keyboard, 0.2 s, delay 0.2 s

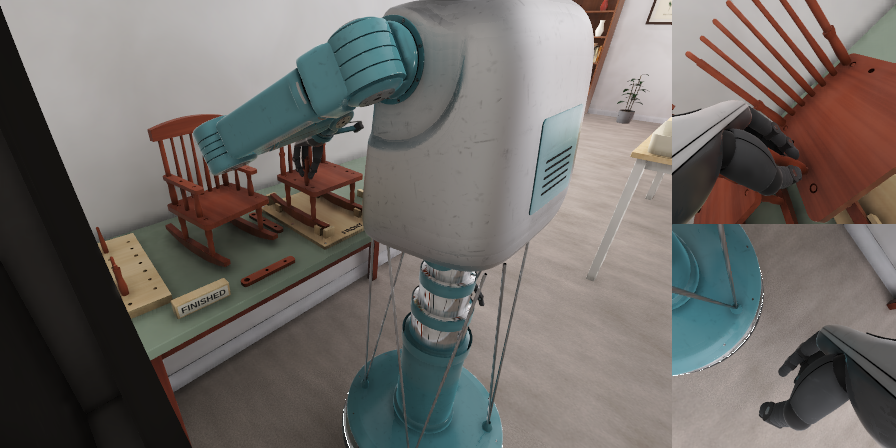R 452 802 898, 50 75 -44, -56 67 50, 24, tips 15 19 124, 16 74 126, 6 43 74. L -78 361 936, -8 100 3, 69 8 -72, 8, tips 15 -35 124, 23 -56 126, 6 -59 125. Base. Camera 1260, 0 49 87, 100 0 0

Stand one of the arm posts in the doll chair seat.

L> w1 x8
